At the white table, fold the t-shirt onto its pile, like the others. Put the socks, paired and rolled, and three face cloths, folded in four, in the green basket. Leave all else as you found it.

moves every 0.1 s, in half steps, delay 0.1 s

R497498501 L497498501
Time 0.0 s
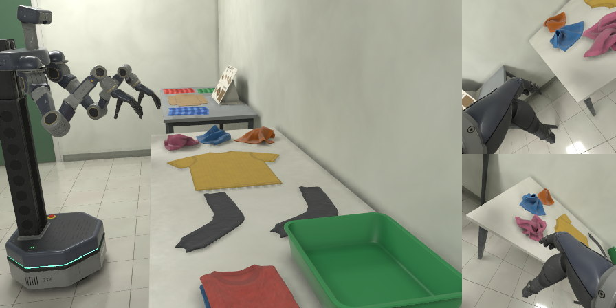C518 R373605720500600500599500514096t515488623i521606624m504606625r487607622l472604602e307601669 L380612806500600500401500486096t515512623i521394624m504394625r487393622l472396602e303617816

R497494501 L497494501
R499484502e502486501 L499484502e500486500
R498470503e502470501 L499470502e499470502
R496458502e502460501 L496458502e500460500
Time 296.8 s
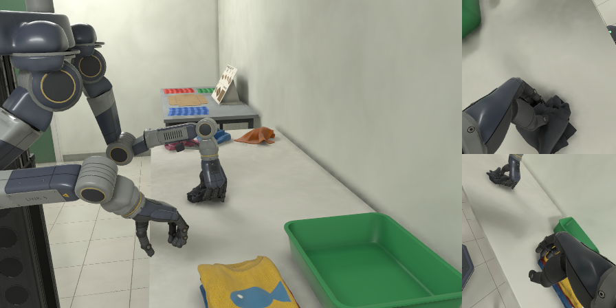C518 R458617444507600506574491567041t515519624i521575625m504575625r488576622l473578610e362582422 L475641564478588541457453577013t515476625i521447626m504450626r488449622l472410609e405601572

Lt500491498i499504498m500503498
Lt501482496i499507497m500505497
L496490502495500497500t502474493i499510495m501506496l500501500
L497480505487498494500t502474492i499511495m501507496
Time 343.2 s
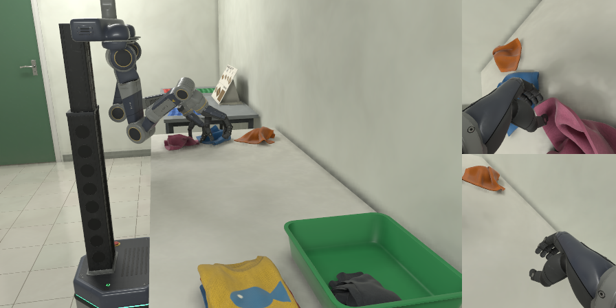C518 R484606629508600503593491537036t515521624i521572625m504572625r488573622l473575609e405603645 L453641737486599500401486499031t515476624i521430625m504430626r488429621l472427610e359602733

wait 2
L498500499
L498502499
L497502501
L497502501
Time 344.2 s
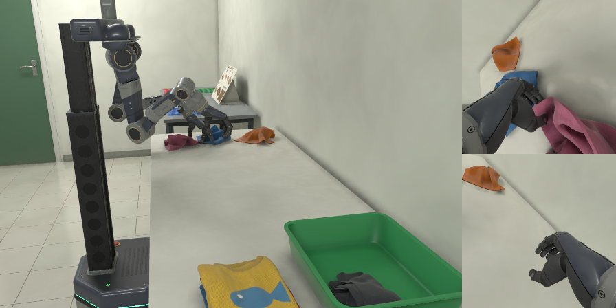C518 R485606629508600503593491537036t515521624i521572625m504572625r488573622l473575609e405603645 L453642737486599500401486499031t515476624i521430625m504430626r488429621l472427610e358602732

L498502499
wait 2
Lt500496500i500504500m500505500r500504500l500504500
Li500505500
L500502500t500496500i500505500m500506500r500505500l500505500
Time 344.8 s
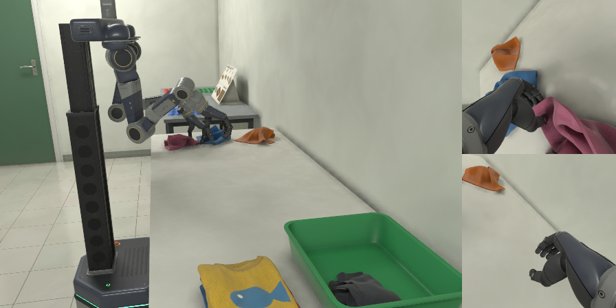C518 R484606629508600503593491537036t515521624i521572625m504572625r488573622l473575609e405603645 L453642737486599500401486499031t515476624i521430625m504431625r488429621l472427610e358602732

Lt500496500i500505500m500506500r500505500l500505500
L500502500t500496500i500505500m500506500l500506500
Lt500496500i500505500m500506500r500505500l500506500
L502502501t500495500i500505500m500506500r500505500l500506500
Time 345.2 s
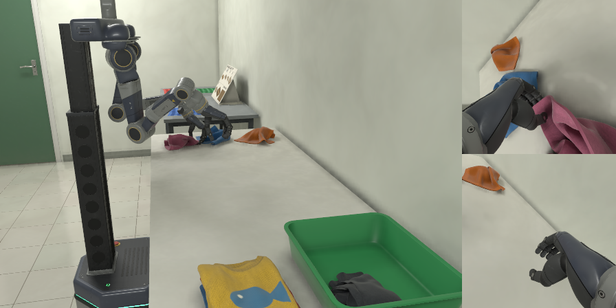C518 R484606629508600503593491537036t515521624i521572625m504572625r488573622l473575609e405603645 L453643737486599500401486499018t515472624i521438625m504439626r488436621l472435610e359602732

Lt500495500i500505500m500506500r500505500l500506500
Lt500494500i500505500m500507499r500505500l500506500
L502504501t501493500i500506500m500507499r500505500l501506500
Lt501497499i500506499m500507499r500505500l501506500
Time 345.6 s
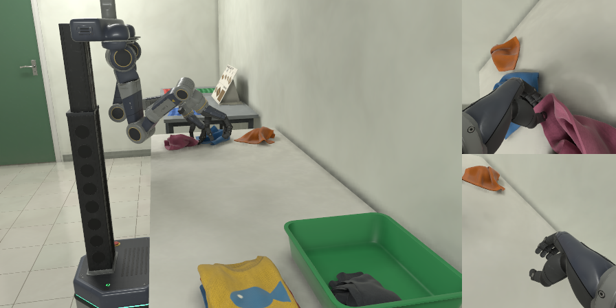C518 R484606629508600503593491537036t515521624i521572625m504572625r488573622l473575609e405603645 L454643737486599500401486499010t514470625i521444626m504446626r488442622l472443610e359602733

L500502500i500507499m500506500r500505500l500506499
R499500502 L499502502i500506499r500505500l500505499
L499502502t501494499m500502499r500506500
Lt501484496i499505498m501504497
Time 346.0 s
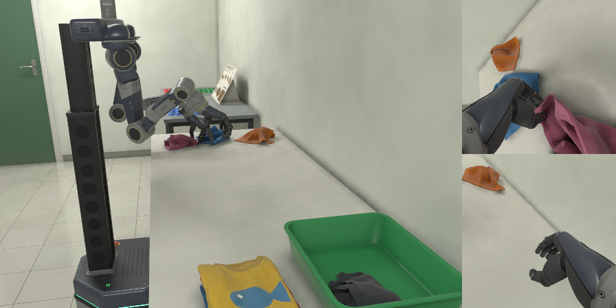C518 R485606629508600503593491537036t515521624i521572625m504572625r488573622l473575609e405603645 L454643737486599500401486500005t515471625i521450626m504452627r488448622l472450609e360603733

Lt502475492i499509496m501506496
Lt503469488i498512494m501509495
Lt503471489
hold
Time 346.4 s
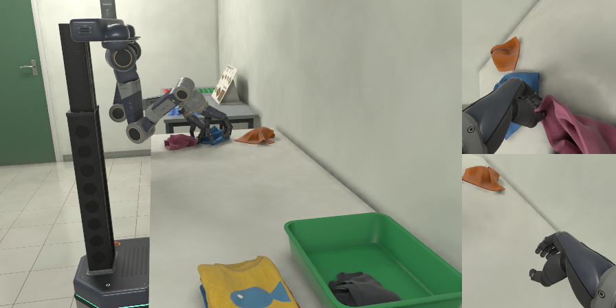C518 R484606629508600503593491537036t515521624i521572625m504572625r488573622l473575609e404603645 L454643737486599500401486499000t514467624i520451625m504452626r488452622l472451609e360603733

L497498501m502508496
L498488499499498497500
L497474498500496493500i503514494
L496462495501496491500t504473489m500509495
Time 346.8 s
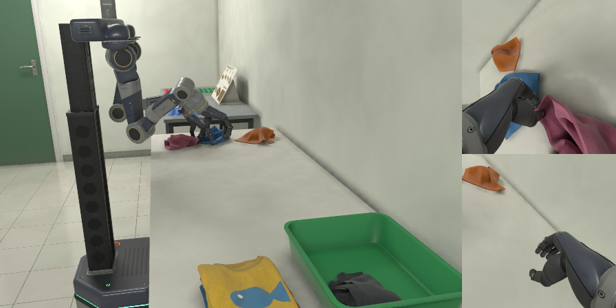C518 R485606629508600503593491537036t515521624i521572625m504572625r488573622l473575609e404603645 L454642737487599500401487499000t514465624i517450625m505452626r488453622l472451609e359603733

L494458494501496491500
L494456491501494491500
L493456488500494493500
L492456486500494493500
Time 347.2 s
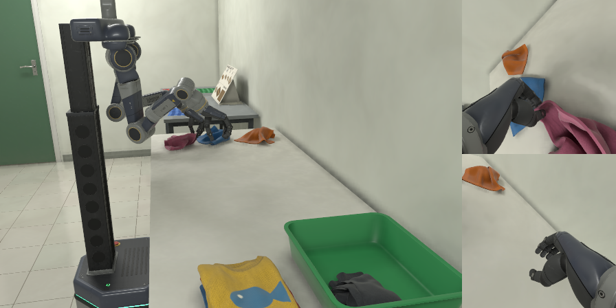C518 R484606629508600503593491537036t515521624i521572625m504572625r488573622l473575609e404603645 L454634736493600500400493496000t514465624i517450625m504452626r488453622l472451609e356602732

L494454484502494494500
L492454486500494496500
L492456486499494494500
L495470490
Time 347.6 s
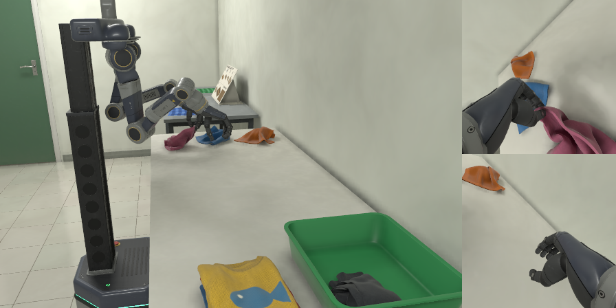C518 R484606629508600503593491537036t515521624i521572625m504572625r488573622l473575609e404603645 L452623732498600500400498491000t514465624i517450625m504452626r488453622l472451609e356602732

L496486495
hold
hold
hold
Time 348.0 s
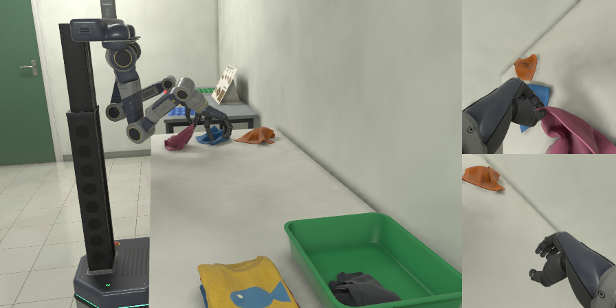C518 R484606629508600503593491537036t515521624i521572625m504572625r488573622l473575609e404603645 L452619731500600500401500489000t514465624i517450625m504452626r488453622l472451609e356602733

hold
hold
L499500502
hold
L499500502
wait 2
L495480497502500494500
L494460491502502489500
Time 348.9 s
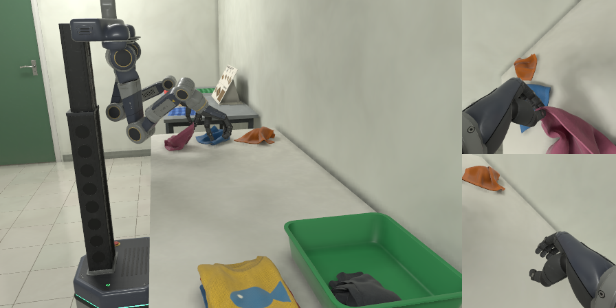C518 R485606629508600503593491537036t515521624i521572625m504572625r488573622l473575609e404603645 L452619731500600500401500489000t514465624i517450625m504452626r488453622l472451609e356602733

L493446488500504488500
L494440487499504487500
L497434486500504486500
L497426486501504484500
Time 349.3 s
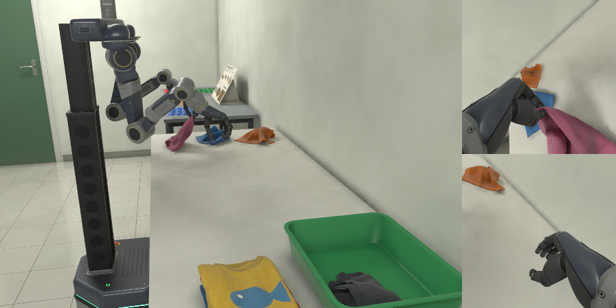C518 R484606629508600503593491537036t515521624i521572625m504572625r488573622l473575609e404603645 L451608729508600500401508491000t514465624i517450625m504452626r488453622l472451609e357602734

L498422485500504481500
L502420485500504481500
L504416483500506481500
L506414483500506481500
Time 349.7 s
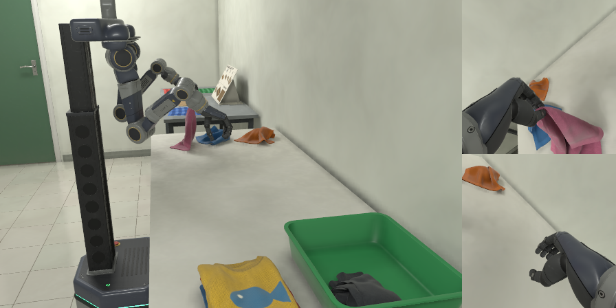C518 R484606629508600503593491537036t515521624i521572625m504572625r488573622l473575609e404603645 L452589725524597500403524495000t514465624i517450625m504452626r488453622l472451609e365604739

L511416483500506481500
L514416483500506481500
L514418483500506481500
L515420484500504481500e618464523
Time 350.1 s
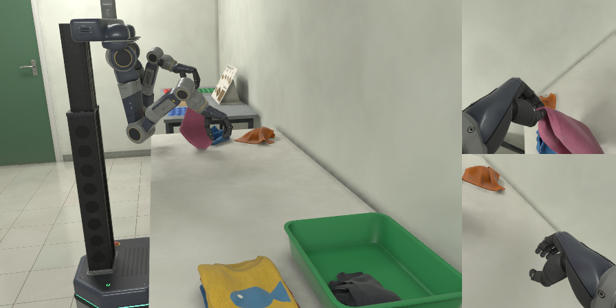C518 R485606629508600503593491537036t515521624i521572625m504572625r488573622l473575609e404603645 L456570721538592499408538499000t514465624i517450625m504452626r488453622l472451609e388603747

L517424485502504482500e608456517
L517430485501506484500e591456506
L517434485501504484500e574458500
L517440487500504486500e560462498
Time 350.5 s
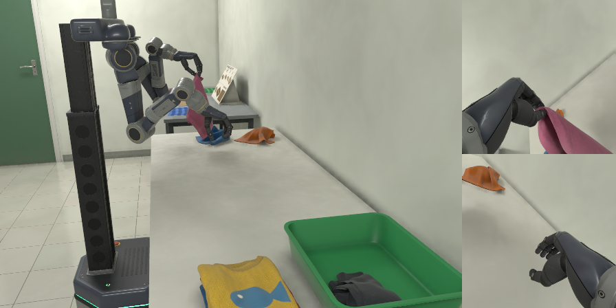C518 R485606629508600503593491537036t515521624i521572625m504572625r488573622l473575609e404603645 L461553717550587498413550503000t514465624i517450625m504452626r488453622l472451609e412594750

L515448491499504487500
L512458493500502488500
L506476494
hold
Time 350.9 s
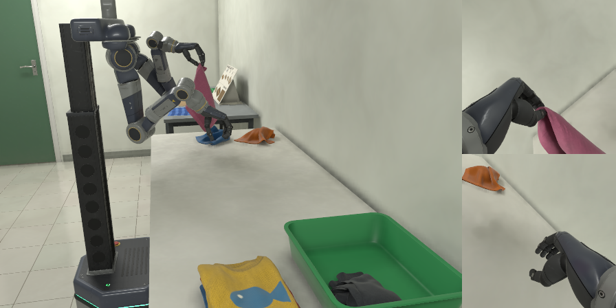C518 R485606629508600503593491537036t515521624i521572625m504572625r488573622l473575609e404603645 L464543715557582497418557505000t514465624i517450625m504452626r488453622l472451609e424586749

hold
hold
hold
hold
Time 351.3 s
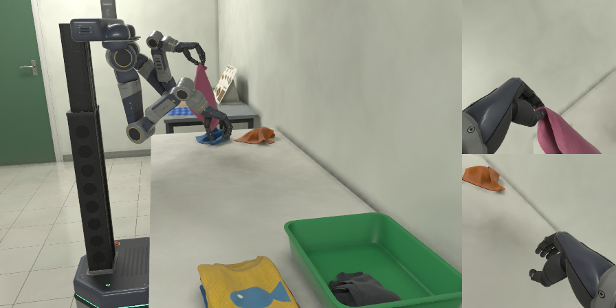C518 R484606629508600503593491537036t515521624i521572625m504572625r488573622l473575609e404603645 L465543715557582497418558505000t514465624i517450625m504452626r488453622l472451609e424585749

hold
B500498500
B500492500
B500484500
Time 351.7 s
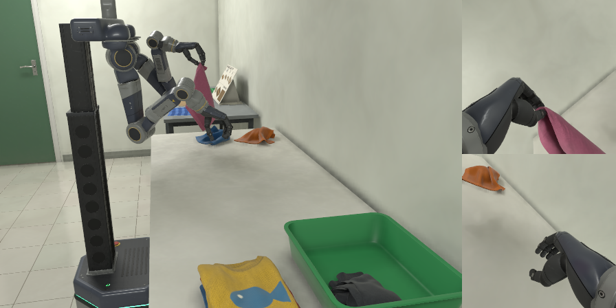C518 R485606629508600503593491537036t515521624i521572625m504572625r488573622l473575609e404603645 L465543715557582497418558505000t514465624i517450625m504452626r488453622l472451609e424586749

L499498494 B499476500
B499468500
B499460500
B500453501
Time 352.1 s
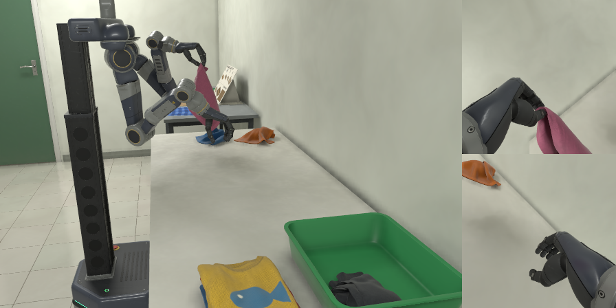C518 R486606617508600503593491537036t515521624i521572625m504572625r488573622l473575609e406603635 L466543703558582497418558505000t514465624i517450625m504452626r488453622l472451609e426585739

B499448501
B499444500
B499441500
B499438501
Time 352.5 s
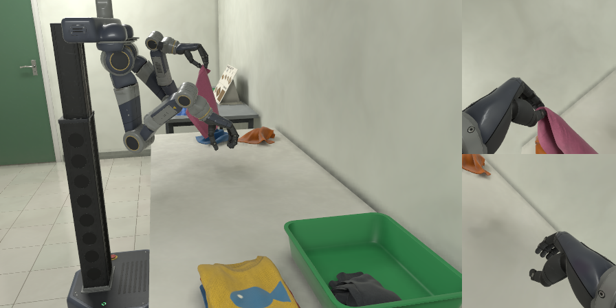C518 R490606594508600503593491537036t515521624i521572625m504572625r488573622l473575609e409603612 L470543679557582497418558505000t514465624i517450625m504452626r488453622l472451609e429586716

B499436501
B499435500
B499436500
B499438501
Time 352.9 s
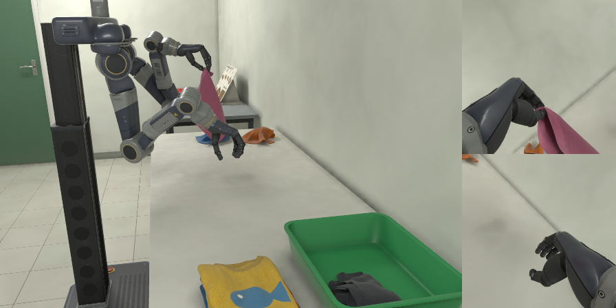C518 R494606569508600503593491537036t515521624i521572625m504572625r488573622l473575609e414603584 L474543655558582497418558504000t514465624i517450625m504452626r488453622l472451609e434586688

B499441501
B499444500
B499449500
B499455500
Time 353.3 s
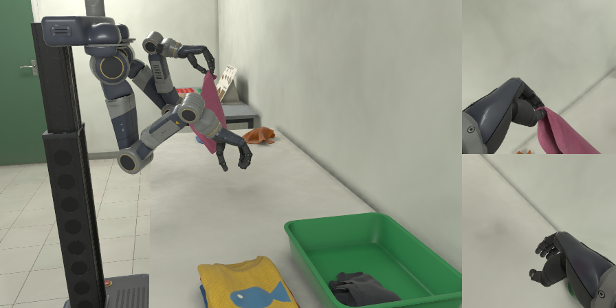C518 R499606540508600503592491537036t515521624i521572625m504572625r488573622l473575609e419603558 L479543625557582497418558504000t514465624i517450625m504452626r488453622l472451609e438585662

B499461500
B499468500
B500476501
B500485501
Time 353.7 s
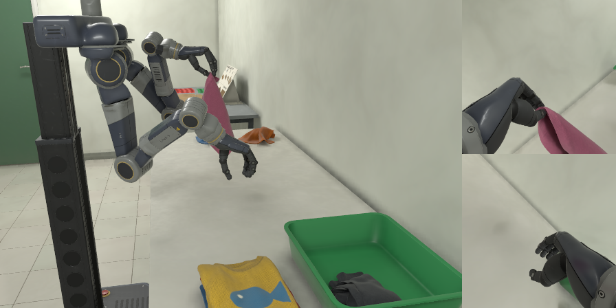C518 R502606523508600503592491537036t515521624i521572625m504572625r488573622l473575609e421603540 L482543609557582497418558504000t514465624i517450625m504452626r488453622l472451609e441586644

B500493500
hold
hold
hold
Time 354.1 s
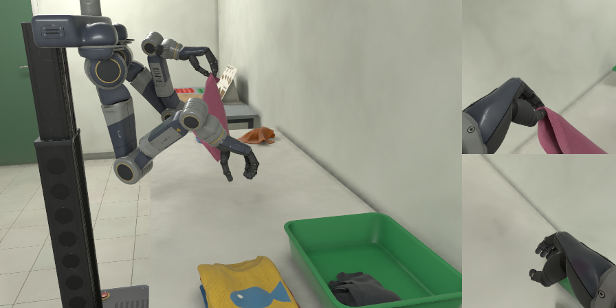C518 R502606521508600503592491537036t515521624i521572625m504572625r488573622l473575609e422603536 L482543607557582497418558504000t514465624i517450625m504452626r488453622l472451609e441586640

hold
hold
hold
hold
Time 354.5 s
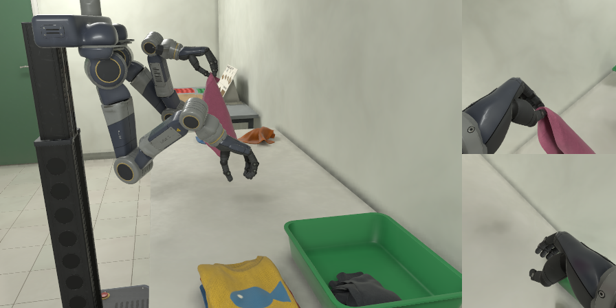C518 R502606521508600503592491537036t515521624i521572625m504572625r488573622l473575609e422603536 L482543607557582497418558504000t514465624i517450625m504452626r488453622l472451609e441585640

hold
hold
hold
hold
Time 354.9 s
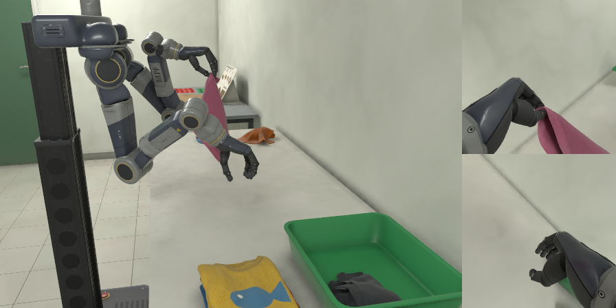C518 R502606521508600503592491537036t515521624i521572625m504572625r488573622l473575609e422603536 L482543607557582497418558504000t514465624i517450625m504452626r488453622l472451609e441585640

hold
hold
hold
hold
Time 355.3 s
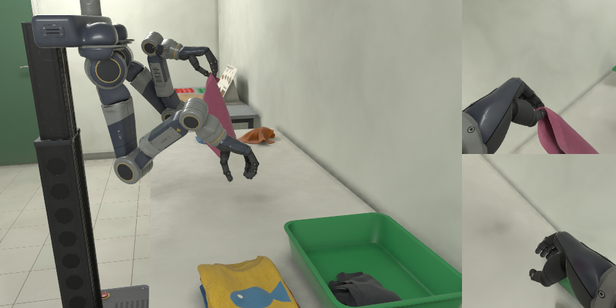C518 R502606521508600503592491537036t515521624i521572625m504572625r488573622l473575609e422603536 L482543607557582497418558504000t514465624i517450625m504452626r488453622l472451609e441585640

hold
hold
hold
hold
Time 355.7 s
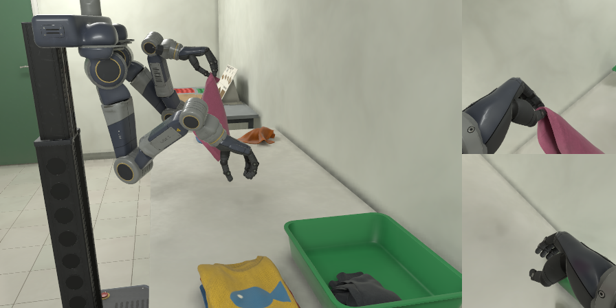C518 R502606521508600503592491537036t515521624i521572625m504572625r488573622l473575609e422603536 L482543607557582497418558504000t514465624i517450625m504452626r488453622l472451609e441586640

hold
hold
hold
hold
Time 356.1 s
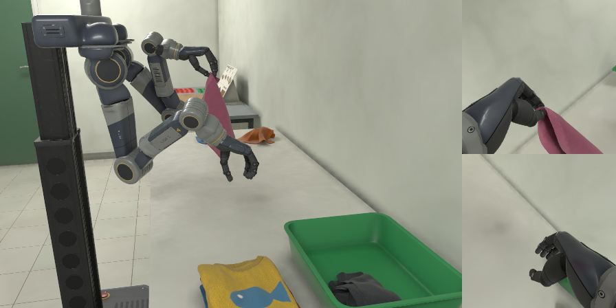C518 R502606521508600503592491537036t515521624i521572625m504572625r488573622l473575609e422603536 L482543607557582497418558504000t514465624i517450625m504452626r488453622l472451609e441586640

hold
hold
hold
hold
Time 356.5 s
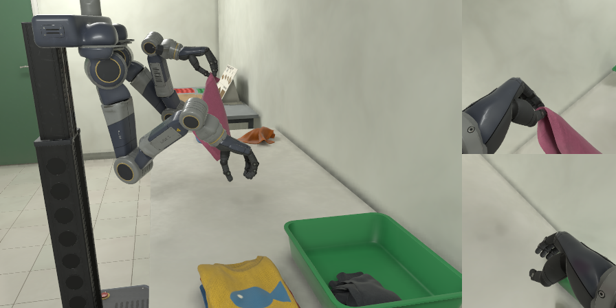C518 R502606521508600503592491537036t515521624i521572625m504572625r488573622l473575609e422603536 L482543607557582497418558504000t514465624i517450625m504452626r488453622l472451609e441585640

hold
hold
hold
hold
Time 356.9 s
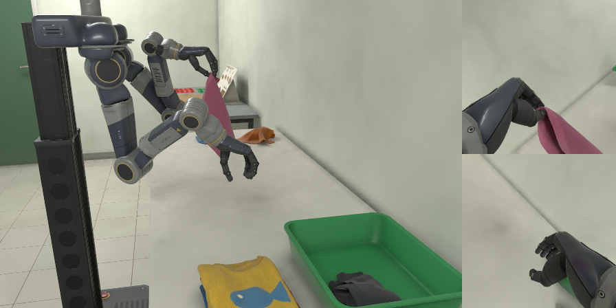C518 R502606521508600503592491537036t515521624i521572625m504572625r488573622l473575609e422603536 L482543607557582497418558504000t514465624i517450625m504452626r488453622l472451609e441585640

hold
hold
hold
hold
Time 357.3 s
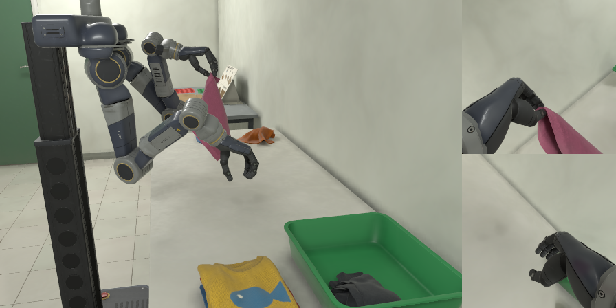C518 R502606521508600503592491537036t515521624i521572625m504572625r488573622l473575609e422603536 L482543607557582497418558504000t514465624i517450625m504452626r488453622l472451609e441585640

hold
hold
hold
hold
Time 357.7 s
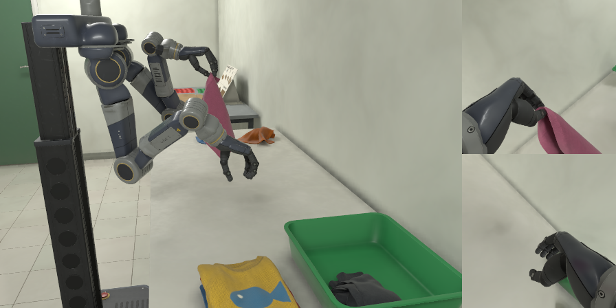C518 R502606521508600503592491537036t515521624i521572625m504572625r488573622l473575609e422603536 L482543607557582497418558504000t514465624i517450625m504452626r488453622l472451609e441585640

hold
hold
hold
hold
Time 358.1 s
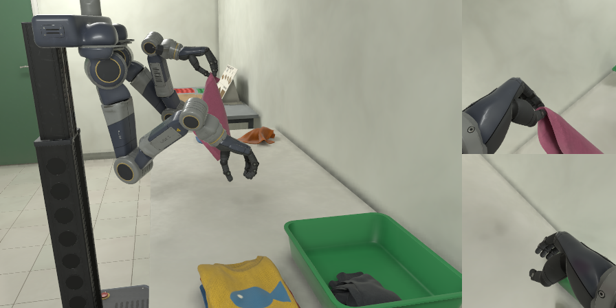C518 R502606521508600503592491537036t515521624i521572625m504572625r488573622l473575609e422603536 L482543607557582497418558504000t514465624i517450625m504452626r488453622l472451609e441585640

hold
hold
hold
hold
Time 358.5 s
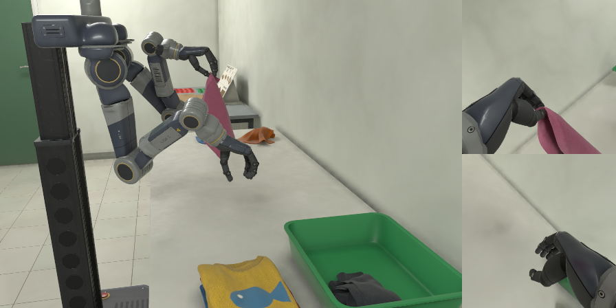C518 R502606521508600503592491537036t515521624i521572625m504572625r488573622l473575609e422603536 L482543607557582497418558504000t514465624i517450625m504452626r488453622l472451609e441585640

hold
L495504530500504500500
L494508558501508503500
L494508569501510503500
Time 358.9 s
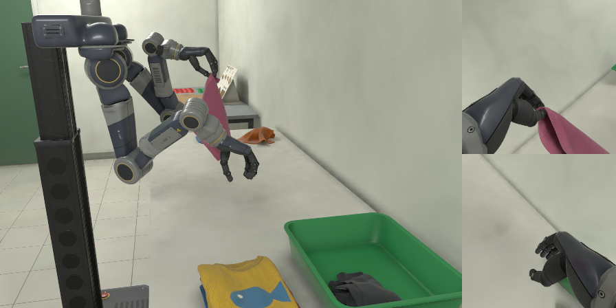C518 R502606521508600503592491537036t515521624i521572625m504572625r488573622l473575609e422603536 L482543611557582496418557506000t514465624i517450625m504452626r488453622l472451609e439587642

L494508569501512503500
L494510569501512503500
L494512562500510504500
L493518548500510507500
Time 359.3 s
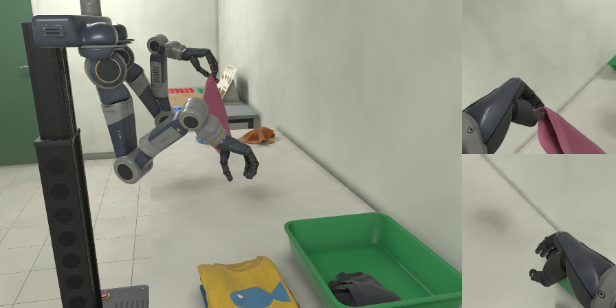C518 R502606521508600503592491537036t515521624i521572625m504572625r488573622l473575609e422603536 L481546626554584492417555513000t514465624i517450625m504452626r488453622l472451609e430592649

L496524533502510508500
L497528527502508511500
L498530522502508511500
L505534496504508509500
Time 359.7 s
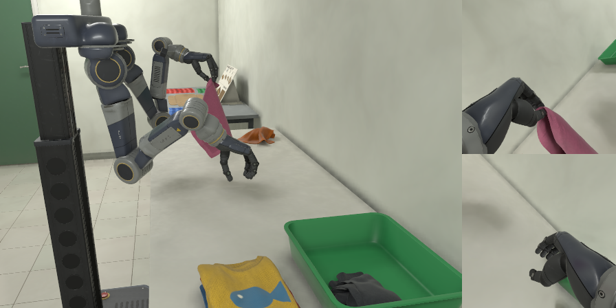C518 R502606521508600503592491537036t515521624i521572625m504572625r488573622l473575609e422603536 L480552634547587489415549520000t514465624i517450625m504452626r488453622l472451609e424594652

L514538471504508509500
L518538457504510509500
L517538454502510508500
L516538456502508508500
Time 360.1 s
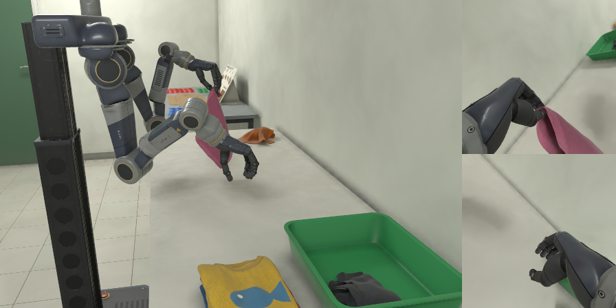C518 R502606521508600503592491537036t515521624i521572625m504572625r488573622l473575609e422603536 L483560628540591488413542527000t514465624i517450625m504452626r488453622l472451609e419597648

L515538458503508507500
L516538456503510507500
L518538457504510509500
L520542458505512508500
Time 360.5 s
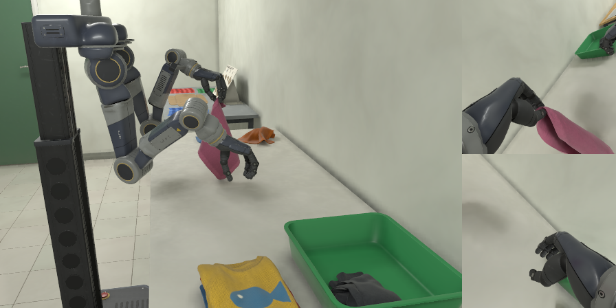C518 R502606521508600503592491537036t515521624i521572625m504572625r488573622l473575609e422603536 L487568619534593487413536533000t514465624i517450625m504452626r488453622l472451609e416599644

L520546458503514507500
L519548460503516507500
L520548461505516508500
L521548459505516508500
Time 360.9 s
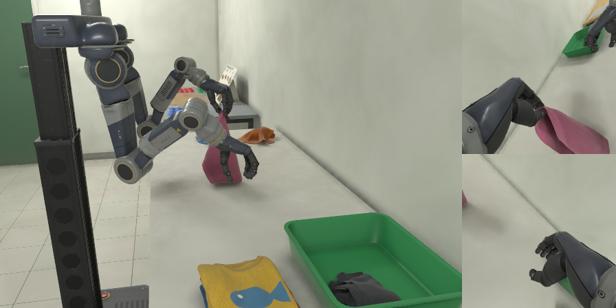C518 R502606521508600503592491537036t515521624i521572625m504572625r488573622l473575609e422603536 L492580609526596487415529545000t514465624i517450625m504452626r488453622l472451609e414600641

L521548459506516506500
L520548461506516506500
L520548461505516508500
L521548459503516507500
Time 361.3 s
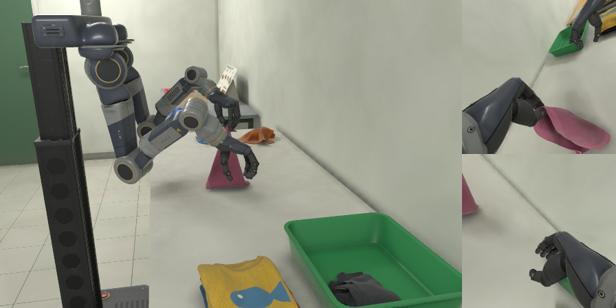C518 R502606521508600503592491537036t515521624i521572625m504572625r488573622l473575609e422603536 L497592599518598489420521556000t514465624i517450625m504452626r488453622l472451609e415600640

L521548459504516505500
L521548459506518506500
L520546461505516508500
L520544461506518506500
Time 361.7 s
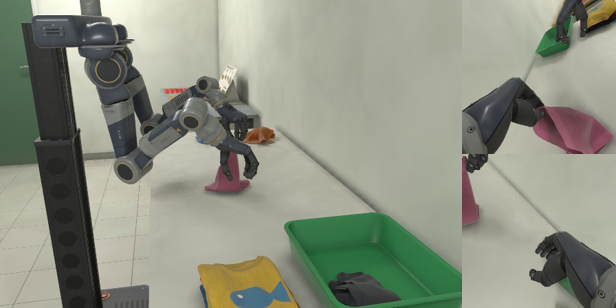C518 R502606521508600503592491537036t515521624i521572625m504572625r488573622l473575609e422603536 L502603590511599490427515567000t514465624i517450625m504452626r488453622l472451609e419599640

L521542463507520504500
L518540464507520504500
L518540464507518504500
L520540465507518504500
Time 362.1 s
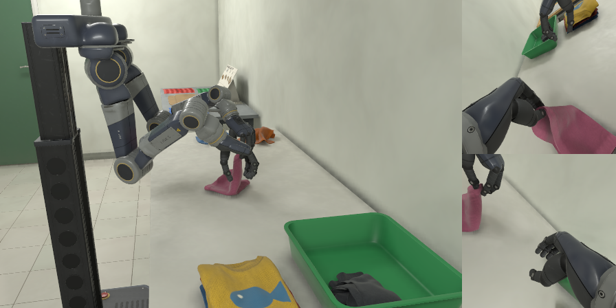C518 R502606521508600503592491537036t515521624i521572625m504572625r488573622l473575609e422603536 L507613582506600495437508578000t514464624i517450625m504452626r488453622l472451609e426596639

L518540464505520503500
L518540464507520504500
L520540465507520504500
L521540463507520504500
